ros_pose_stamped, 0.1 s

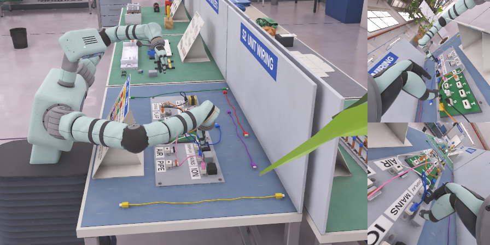R 623 -155 878, 3 3 -100, 3 100 3, 11, tips 12 23 104, 13 57 105, 5 38 53. L 492 231 1056, 5 -21 -98, -35 91 -21, 20, tips 13 -17 105, 13 -62 105, 5 -37 63. Base. Camera 440 -1647 1660, 7 91 -42, 100 -8 -2
right_pose: {position: {x: 0.6233, y: -0.1555, z: 0.8783}, orientation: {x: 0.013, y: 1.000, z: 0.014, w: 0.014}}
right_gripper: {position: 0.0114}
right_thumb: {thumb_x: 0.0120, thumb_y: 0.0233, thumb_z: 0.1038}
right_index: {index_x: 0.0130, index_y: 0.0570, index_z: 0.1052}
right_middle: {middle_x: 0.0053, middle_y: 0.0377, middle_z: 0.0527}
left_pose: {position: {x: 0.4918, y: 0.2305, z: 1.0563}, orientation: {x: -0.179, y: 0.978, z: -0.109, w: 0.006}}
left_gripper: {position: 0.0196}
left_thumb: {thumb_x: 0.0126, thumb_y: -0.0171, thumb_z: 0.1045}
left_index: {index_x: 0.0126, index_y: -0.0620, index_z: 0.1054}
left_middle: {middle_x: 0.0053, middle_y: -0.0366, middle_z: 0.0628}
base: {forward: 0.0000, left: 0.0000, turn_left: 0.000}

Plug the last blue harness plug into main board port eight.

right_pose: {position: {x: 0.6112, y: -0.1706, z: 0.9309}, orientation: {x: 0.077, y: 0.996, z: -0.012, w: 0.052}}
right_gripper: {position: 0.0192}
right_thumb: {thumb_x: 0.0120, thumb_y: 0.0173, thumb_z: 0.1038}
right_index: {index_x: 0.0130, index_y: 0.0610, index_z: 0.1052}
right_middle: {middle_x: 0.0054, middle_y: 0.0357, middle_z: 0.0587}
left_pose: {position: {x: 0.4911, y: 0.2306, z: 1.0563}, orientation: {x: -0.179, y: 0.978, z: -0.108, w: 0.007}}
left_gripper: {position: 0.0199}
left_thumb: {thumb_x: 0.0124, thumb_y: -0.0171, thumb_z: 0.1046}
left_index: {index_x: 0.0128, index_y: -0.0624, index_z: 0.1054}
left_middle: {middle_x: 0.0053, middle_y: -0.0367, middle_z: 0.0630}
base: {forward: 0.0000, left: -0.0002, turn_left: 0.000}
